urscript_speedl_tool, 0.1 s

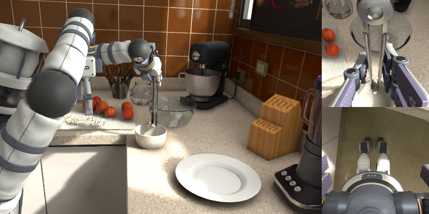R -202 267 729, 0 100 0, 37 0 -93, 120. L -11 250 1017, 21 58 79, 97 -1 -25, 19. Camera 514, 2 33 94, 100 -5 0

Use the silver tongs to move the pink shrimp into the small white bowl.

speedl(in_tool([0.000, 0.000, 0.000, 0.00, 0.00, 0.00]), a=5) # right
rq_move(0) # right
speedl(in_tool([-0.133, 0.009, 0.014, 0.09, -0.02, -0.08]), a=5) # left
rq_move(223) # left
